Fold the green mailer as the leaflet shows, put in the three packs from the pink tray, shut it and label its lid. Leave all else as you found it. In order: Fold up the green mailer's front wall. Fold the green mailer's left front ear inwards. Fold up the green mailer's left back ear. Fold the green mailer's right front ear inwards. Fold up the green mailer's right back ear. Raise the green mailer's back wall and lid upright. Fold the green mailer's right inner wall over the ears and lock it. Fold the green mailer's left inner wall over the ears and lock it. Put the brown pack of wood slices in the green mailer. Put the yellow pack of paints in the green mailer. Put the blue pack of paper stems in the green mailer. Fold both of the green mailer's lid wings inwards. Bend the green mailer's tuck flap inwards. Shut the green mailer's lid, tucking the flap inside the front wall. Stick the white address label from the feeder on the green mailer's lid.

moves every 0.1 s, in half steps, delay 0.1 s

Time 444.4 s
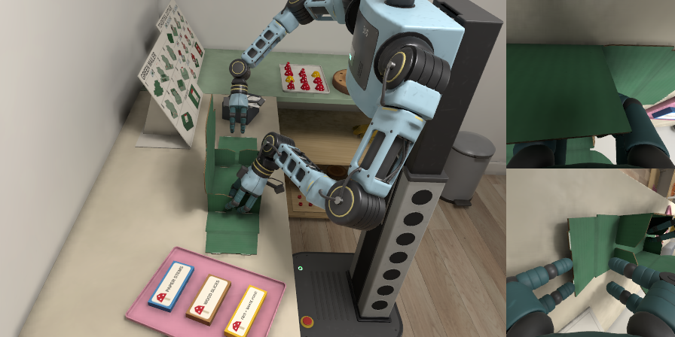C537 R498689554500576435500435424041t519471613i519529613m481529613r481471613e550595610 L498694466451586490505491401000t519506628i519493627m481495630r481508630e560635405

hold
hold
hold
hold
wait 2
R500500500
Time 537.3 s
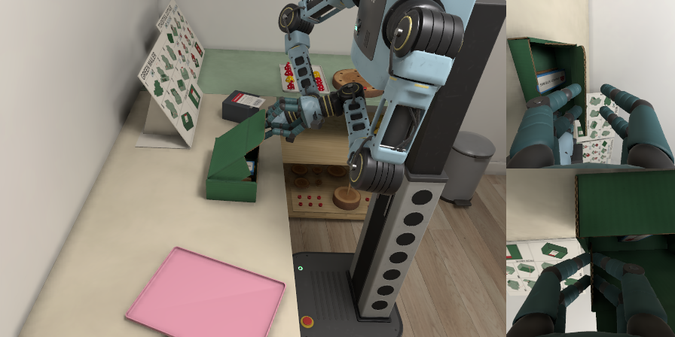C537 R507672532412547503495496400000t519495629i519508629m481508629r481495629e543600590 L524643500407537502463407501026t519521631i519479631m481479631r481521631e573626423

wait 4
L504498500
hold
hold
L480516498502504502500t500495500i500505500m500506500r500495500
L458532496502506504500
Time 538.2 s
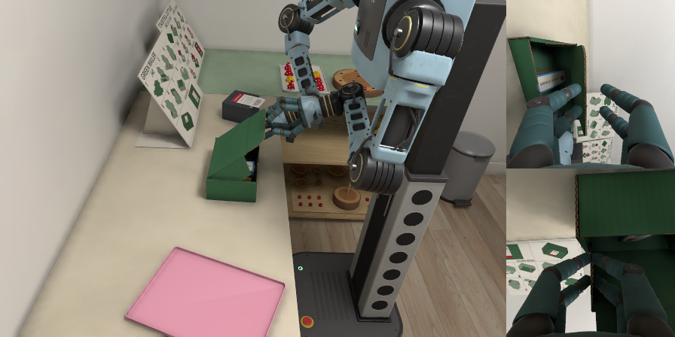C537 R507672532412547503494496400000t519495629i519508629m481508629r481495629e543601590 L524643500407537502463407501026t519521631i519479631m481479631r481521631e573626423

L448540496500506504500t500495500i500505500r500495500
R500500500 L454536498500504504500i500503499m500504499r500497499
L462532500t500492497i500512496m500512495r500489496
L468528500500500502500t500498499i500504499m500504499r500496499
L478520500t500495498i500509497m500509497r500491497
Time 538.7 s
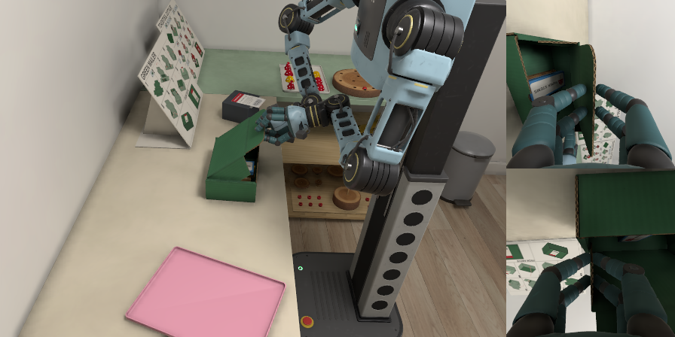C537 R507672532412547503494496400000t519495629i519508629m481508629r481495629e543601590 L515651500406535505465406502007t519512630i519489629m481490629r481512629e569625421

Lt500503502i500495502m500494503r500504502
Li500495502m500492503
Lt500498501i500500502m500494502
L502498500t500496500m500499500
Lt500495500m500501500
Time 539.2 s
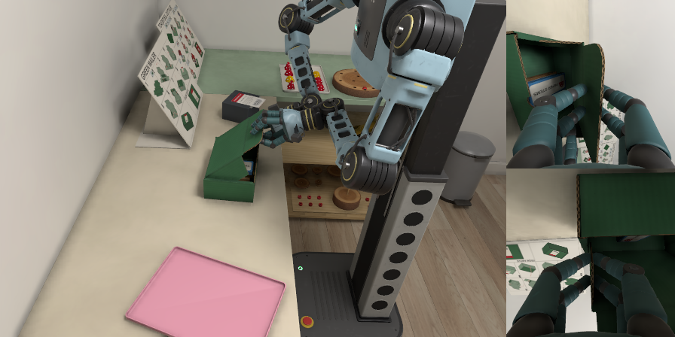C537 R507672532412547504494496400000t519495629i519508629m481508629r481495629e543601590 L512653500406535504466406502007t519512631i519488631m481486631r481514631e568625422

Lt500496500i500504500
Li500505500
Lt500497499i500505498m500506498r500495499
Lt500489494i500517491m500518492r500483493
Lt500481489i500527482m500528484r500473485
Lt500479488i500530480m500526484r500474484
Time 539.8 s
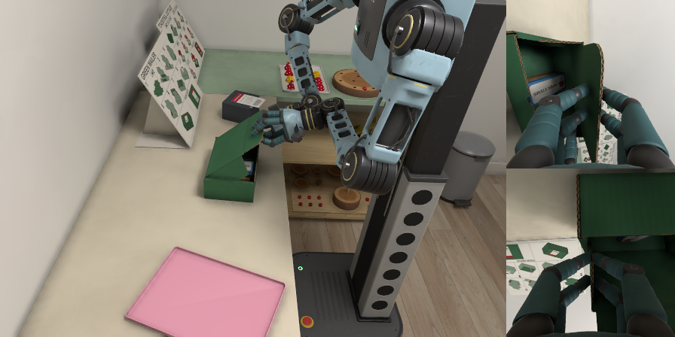C537 R507672532412547503494496400000t519495629i519508629m481508629r481495629e543601590 L512653500406535504465406502000t519508630i519493631m481492629r481508629e568625422

Lr500477486
Li500528481m500524485
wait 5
L502496498
hold
hold
hold
R500500498500502500500t500511495i500482491m500482490r500515492
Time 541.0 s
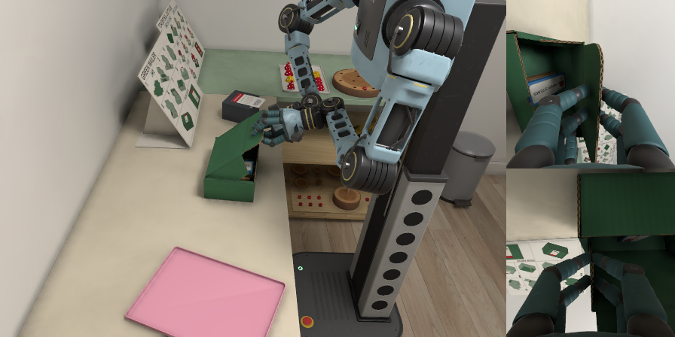C537 R507672532412547503494496400000t519495629i519508629m481508629r481495629e543600590 L512653500406535504465406502000t519507630i519494630m481493629r481507628e568625422

R504496496500506500500t500504498i500494497m500494497r500505497
R538480498t500499500i500501500m500501500r500499500e520510510
R570460504500502498500e536506528
R568452530498496490500t500498500i500502500m500502500r500498500
R538452558496492482500t500497500i500504500m500504500r500496500
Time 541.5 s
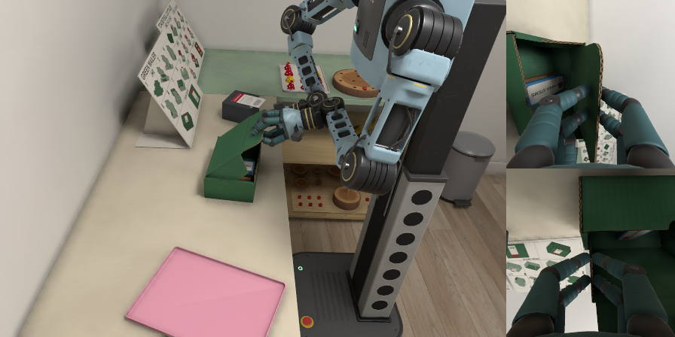C537 R513668532412548505492496400001t519493630i519509630m481510630r481493629e545602591 L512652500406535505465406502000t519507630i519494630m481493629r481507628e568625422

R490462582496488472500t500484501i500515501m500514501r500485501e551402608
R454468590494486464500t500484501i500513501r500485501e561380610
R436474582492484458500i500510501r500488501
R434478566490486456500t500495500m500505500
R438488540486488454500i500503500r500497500
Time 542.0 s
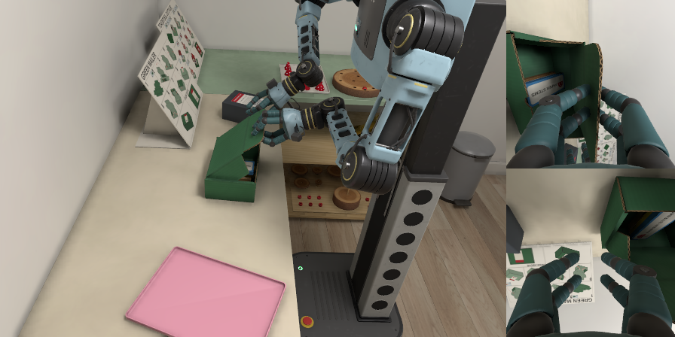C537 R509662548426567496500494400030t519476631i519523631m481523631r481478631e555583610 L512652500406535504465406502000t519507630i519494630m481493629r481507628e568625422

R442498518484492454500
R444506502484494454500
R444510498484494454500r500499500
R444510496484494452500
R444510498484496452500
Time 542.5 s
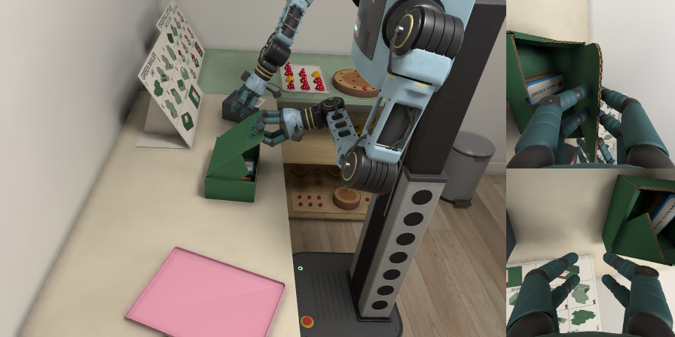C537 R497663552452586485502484401033t519475631i519525631m481525631r481475631e556572614 L512652500406535504465406502000t519507630i519494630m481493629r481507628e568625422

R444510498484496452500
R444512498486496454500e434490460 Lt500480488m500523486
R444512498486496454500
R444512490484496454500
R440516468486496464500
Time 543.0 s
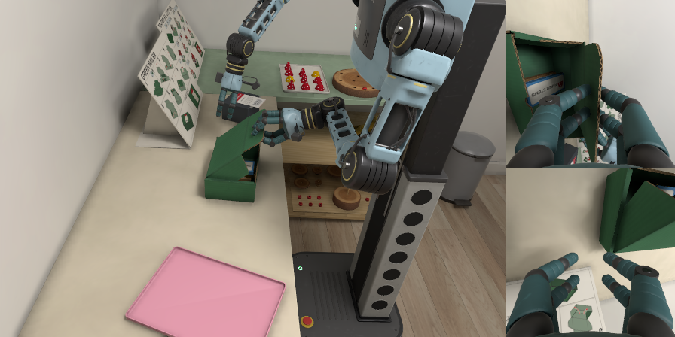C537 R486667552483595475498474403034t519475631i519525631m481525631r481475631e543568607 L512652500406535504465406502000t519507630i519494630m481493629r481507628e568625422

R436520440488498474500
R430524412
R431528394498500494500
R447528378e441536390
R467526366e451530392
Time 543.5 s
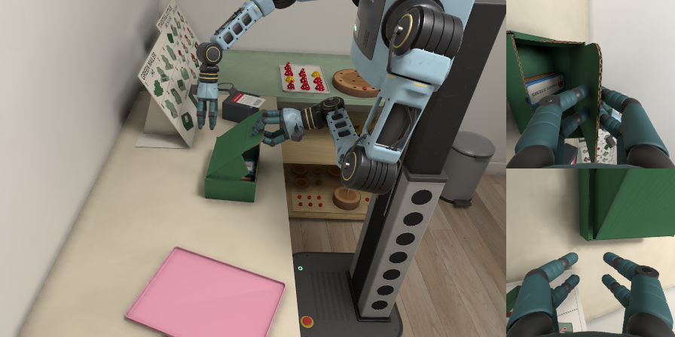C537 R472672538499595468495468405034t519475631i519525631m481525631r481475631e529576591 L512652500406535504465406502000t519507630i519494630m481493629r481507628e569625422

R485524360e461526394 L502500498
R493522366e471526398
R496514402
hold
R502502482
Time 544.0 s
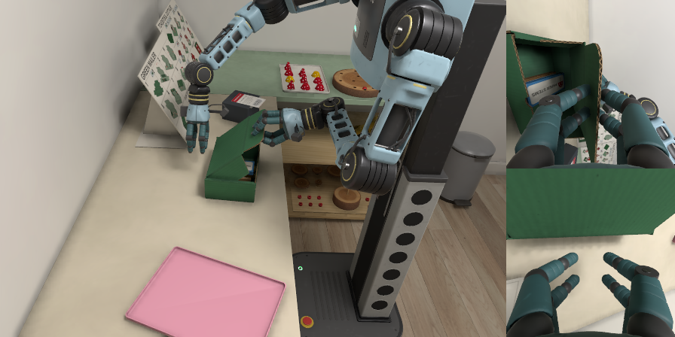C537 R468676512499595469495469405034t519475631i519525631m481525631r481475631e521582569 L512652500406535505465406502000t519507630i519494630m481493629r481507628e569625422

hold
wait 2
R502498500
hold
R504496502
hold
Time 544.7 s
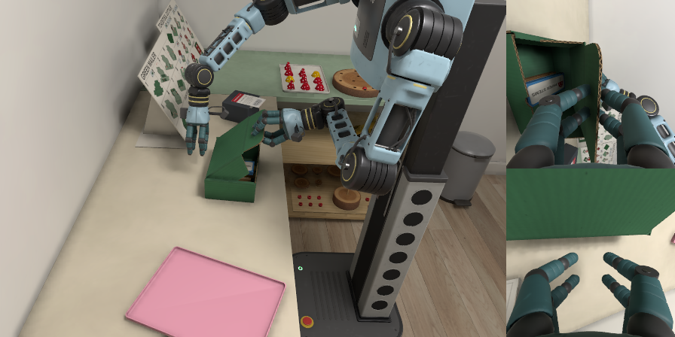C537 R468676511498595469495469405034t519475631i519525631m481525631r481475631e520582568 L512652500406535504465406502000t519507630i519494630m481493629r481507628e569625422

hold
hold
hold
R508522488500502500500
R512542478500506500500 L502500500500500502500i500529480m500522487r500478487
R520548478 L498500500502502510500
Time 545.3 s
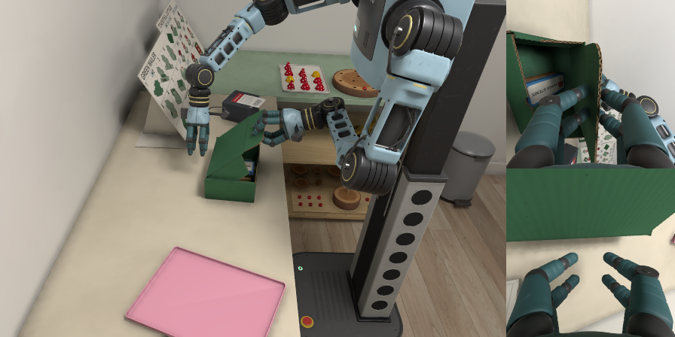C537 R469678511498595469495469405034t519475631i519525631m481525631r481475631e520582568 L512652500406535504465406502000t519507630i519494630m481493629r481507628e569625422

R520534484 L496500498502504518500
R518516494 L492500498502504526500
L492498498502504528500
L488496500502504534500
L484494500504502538500
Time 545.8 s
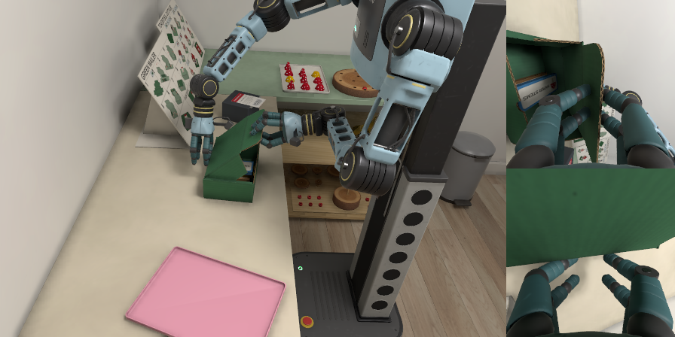C537 R472683508498595469493469405034t519475631i519525631m481525631r481475631e521586565 L511652500403522507478402502000t519507630i519494630m481493629r481508629e568625421

R502500500 L482496500504500542500
Rt500499500 L480500502504500542500
L480502502502500542500i500527482m500521489r500476485
L482502502502500538500
L486502500502500528500
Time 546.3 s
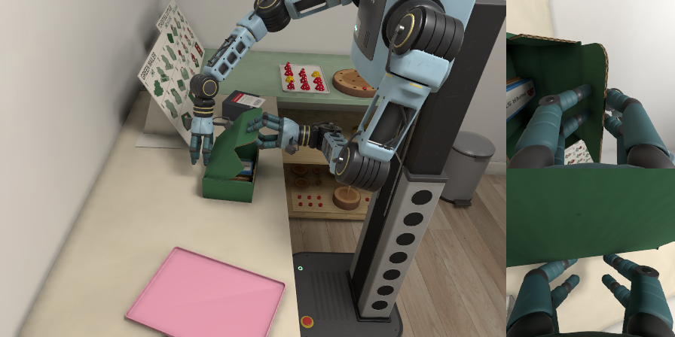C537 R471683509497595469492469405034t518475631i519525631m481525631r481475631e521587565 L508651500401493508507400499000t519508630i519495629m481494628r481509629e566625425

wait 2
Ri500500501
hold
Rt500500501
L496508500500502498500
L492518500500504494500
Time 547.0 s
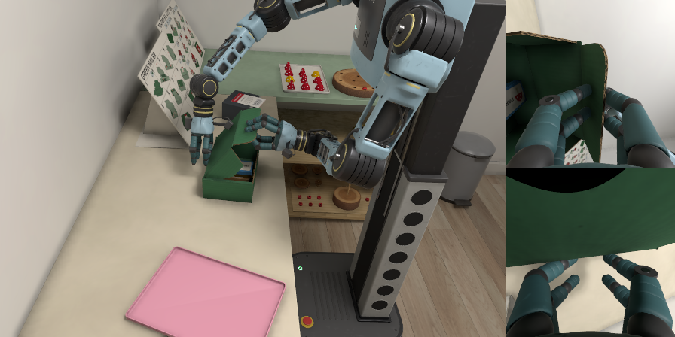C537 R471683509497595469492469405034t518475631i519525631m481525631r481475631e521587565 L507651500402484508516401499000t519508630i519495629m481494628r481509629e565625428

L494530500498504490500e492496500
L498536498498502486500
Rt501500499 L502540498498500482500
L504538498498500478500
Ri500500499 L508538498498500476500t500490495i500515492m500512494r500488494
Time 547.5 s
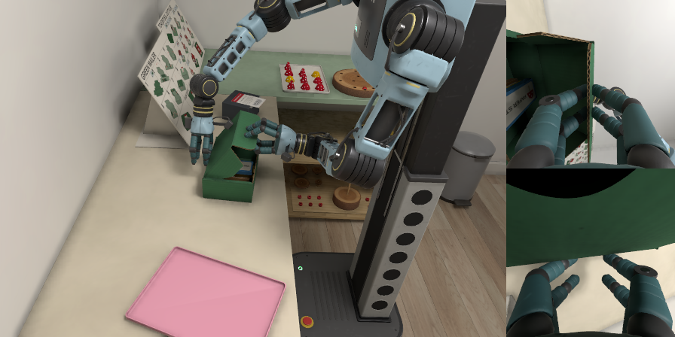C537 R471683509497595469492469405034t518475632i519525632m481525631r481475631e521587565 L507656500401490510509400499000t519506629i519494630m481494630r481507628e564625428

L510540498498500480500t500501501i500501499m500501499r500501501
L508538498498500478500t500504501i500499499m500499499r500504501
L504536498496500472500t500505501i500498499m500498499r500505501
L502528498496500464500t500501500i500501499m500500499r500501500
L504524498494500458500t500499500i500500499m500499499r500500499
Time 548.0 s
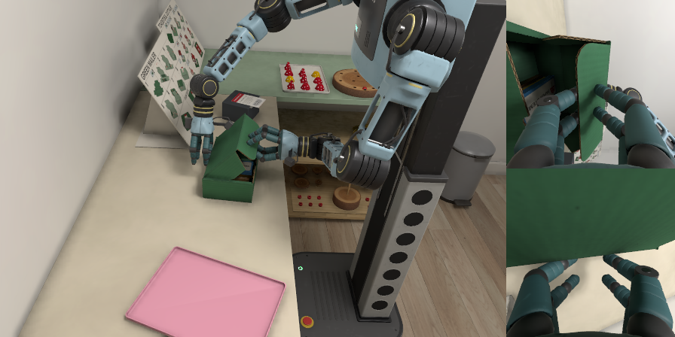C537 R471683509497595469493469405034t519475631i519525631m481525631r481475631e521587565 L509663500401504510496400500008t519513630i519489631m481489631r481513629e567625427

Rt499500500 L504518498496500456500t500504499i500491499m500491499r500506500
L502518500496500454500t500504500i500489499m500489500r500507501
L498512500496500452500t500505499i500487498m500487499r500509500
L502508500494500452500t500503500i500489499m500490500r500508501
L504504498494502454500t500504500i500494500m500494500r500509501
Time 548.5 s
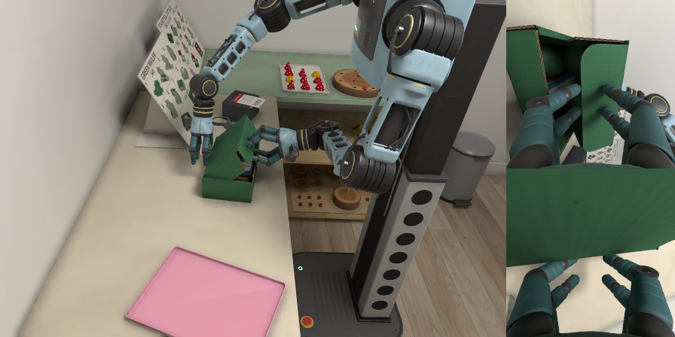C537 R471684509497595469492469405034t518475631i519525631m481525631r481475631e521587565 L510667500406532509468405503031t519525631i519477631m481477631r481524630e568625423

Rt501501500 L506500498496502454500t500502500i500499501m500499501r500508501
Ri500501501 L510488498496500454500t500498499i500502500m500503500r500498500
L518468498496500452500t500491498i500511498m500512498r500486498
Rt500500501 L520448498494500450500t500485496i500521494m500521493r500475494
L514434498494500450500t500483495i500524492m500524491r500472491
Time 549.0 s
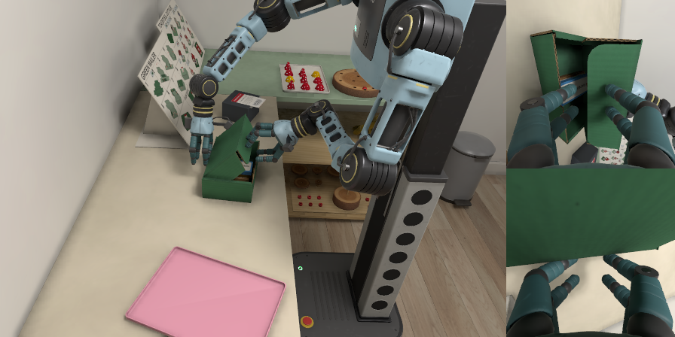C537 R471684509497595469492469405034t519475631i519525631m481525631r481475631e521587565 L512666500421560508440420506035t519526630i519475630m481476631r481528630e568625420

L506416498494500450500t500506502i500492502m500491502r500507502
L502398496496500452500m500481505r500518505
L494380498496502460500i500483505m500478506r500524506
Rt500500499 L480372500496502470500m500491502r500512502
L454386504498502486500m500498500r500502500
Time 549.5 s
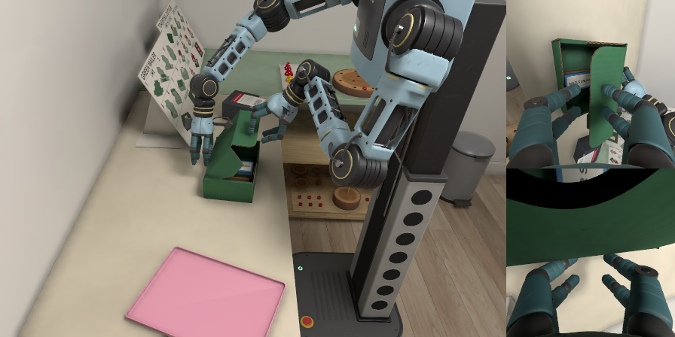C537 R472684508498595469492469405034t519475632i519526631m481525631r481475631e521587565 L514649499445583505417445508033t519525631i519477630m481475631r481526631e563624425

L428416508500500500500m500501500r500497500
L426452508500500508500
L450476504m500501500
Ri500499499 L478490500
hold
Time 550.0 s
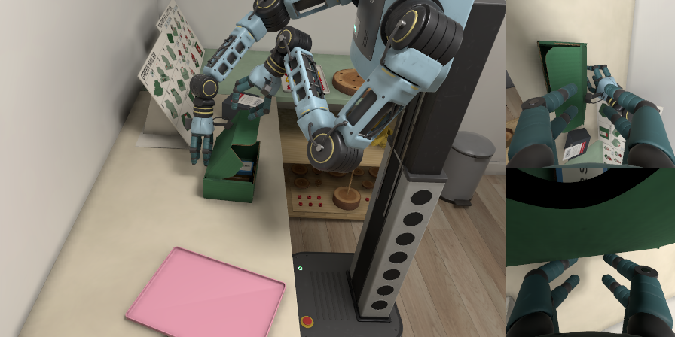C537 R471684509498595469492469405034t519475631i519526632m481525631r481475631e521586565 L502633500448585505415448509037t519527631i519474631m481473631r481527631e552620432

hold
hold
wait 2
L502500500
L502502500
hold
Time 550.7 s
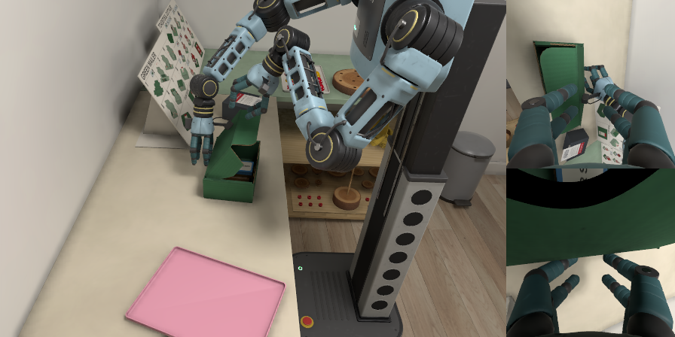C537 R472684508498595469492469405033t519475631i519525631m481525631r481475631e521586565 L501633500447585505416447509037t519527631i519474631m481473631r481527631e551620432

hold
hold
L504546498502500508500
L506586496502500514500
L512594494502500514500
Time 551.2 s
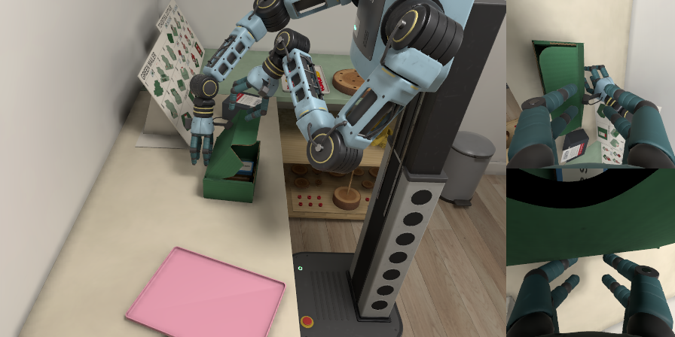C537 R472684509498595469492469405033t519475631i519525631m481525631r481475631e521586565 L501636500446584505417446509037t519527631i519474631m481473631r481527631e552620432

L516570494
L522554494
L524554496
L524560496
Ri500501500 L520564498
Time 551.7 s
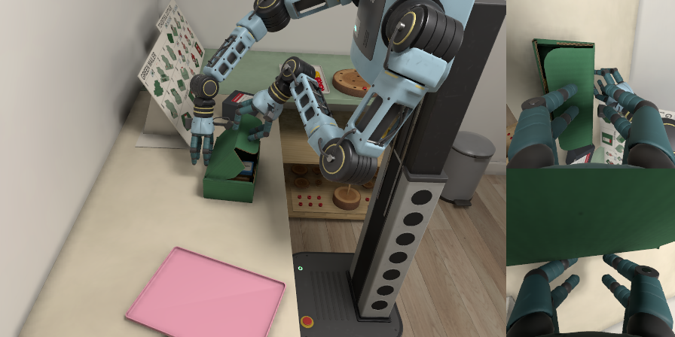C537 R472684509498595469492469405033t519475631i519525631m481525631r481475631e521586565 L504651499442581506419441508036t519527631i519474631m481474631r481527631e558622425

Ri500501501 L512560498
L506556498t500499500i500501500m500501500r500498499
L500546500500500498500t500496499i500506499m500506499r500492498
L496540500500500500500t500494499i500509498m500509498r500490498
L500538498502500512500t500500501i500499501m500499501r500501501
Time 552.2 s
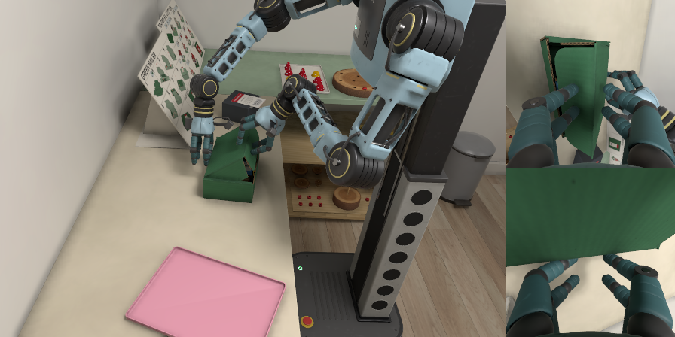C537 R472684509498595469492469405034t519475631i519525631m481525631r481475631e521587565 L506662499442581506419442508031t519524630i519477630m481477630r481523630e561623423

L508540498502500526500i500495502m500495502r500504501
L516544496504500536500t500503501i500493502m500493502r500506501
L520544498504500534500t500505500i500490501m500490501r500507500
L524538500502500512500t500505500i500491501m500491501e528508498
L528530502498500488500i500492500m500492500
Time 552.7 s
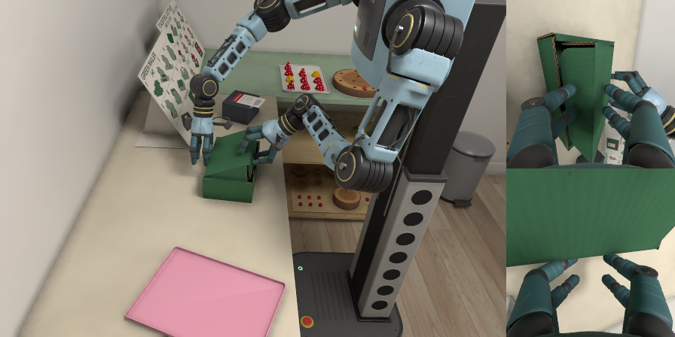C537 R471684509498595469492469405034t518475631i519525631m481525631r481475631e521587565 L508670499429570507430429507040t519527631i519471631m481471631r481527631e565624421

Rt500500501 L526524502496500470500m500495500
L524524502496500460500i500500499m500499500
L518524500496500458500t500495499i500506499m500506499r500494499
L516524500496500456500t500492498i500511498m500511498r500489498
Rt500500499 L512524500496502460500i500509499
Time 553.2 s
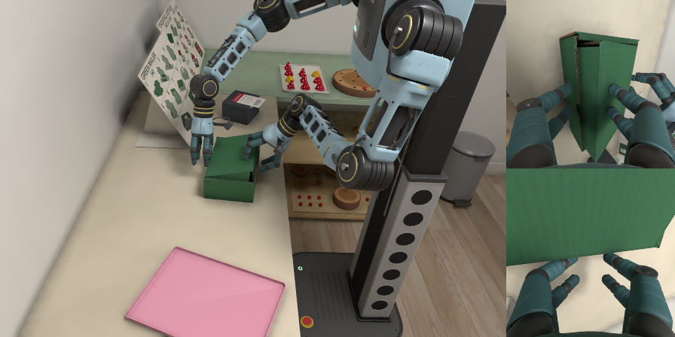C537 R472684508498595469493469405034t518475632i519525631m481525631r481475631e521587565 L513676499446584505417445508045t519531631i519469631m481469631r481531631e567625423

L510526500496500466500t500494499i500507499m500508499r500491499
L508526500498500478500t500495500i500506499m500506499r500492499
L506524498r500493499
L504518498t500501500i500501500m500501500r500498500
L502510498500500498500t500503500i500497501m500497501r500502500
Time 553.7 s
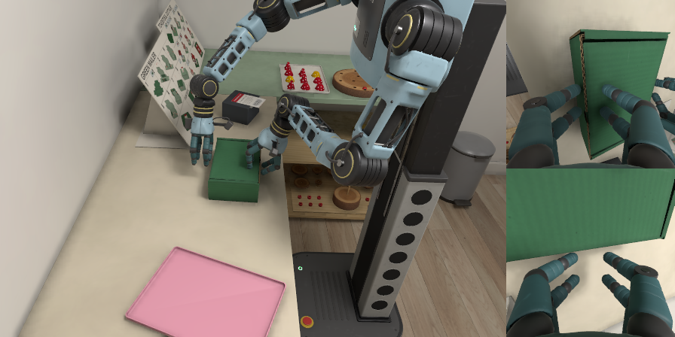C537 R472684509498595469493469405034t518475631i519525632m481525631r481475631e521587565 L515681499462592504408462509027t519523630i519479629m481479629r481522630e565625426

Lt500504500i500495501m500495501r500504500
Lt500503501i500495501m500495501r500503501
Lt500503501i500496501m500496501r500503501
Li500497501m500497501
Lr500504501
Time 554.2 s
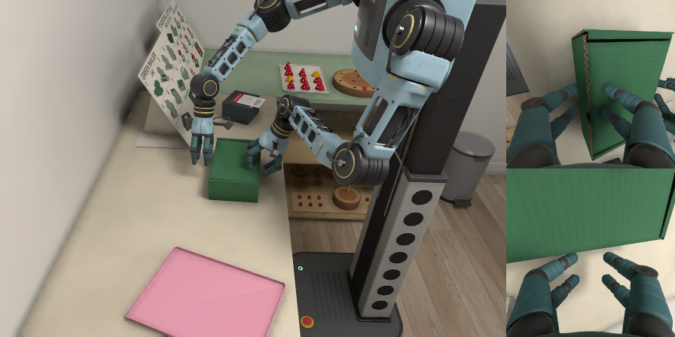C537 R472684508498595469493469405034t518475631i519525632m481525631r481475631e521587565 L515682499462593504408462509036t519526630i519474631m481474631r481525630e565625427

Li500498500m500498500
R496476510500498500500 L500482500t500502500
R484436530500494500500 L502444500500500498500
R484412562500492500500e498440568 L482414504500500492500i500499500m500499500
R498416596e510438592 L446410512498496484500t500502500i500498500m500498500r500502500
R515434622e525446606 L410422520498494474500
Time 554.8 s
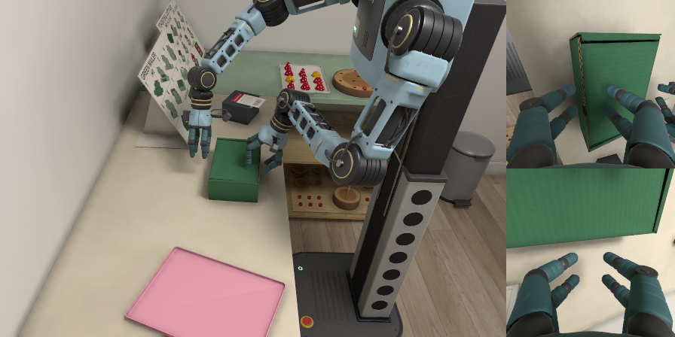C537 R470676512498595469495469405034t518475631i519525632m481525631r481475631e521582570 L514675499464593504407463509041t519529630i519472631m481472631r481528631e564625426

R527450638e539456610 L388432525498494470500
R529460624506496502500t500504500i500494499m500496500r500504500 L382434525498494468500
R532472594516492510500 L382434525498494468500
R534482560526486516500t500504500m500496500r500504500 L406444520498494474500
R534488536534482522500t500501500r500502500 L444462510
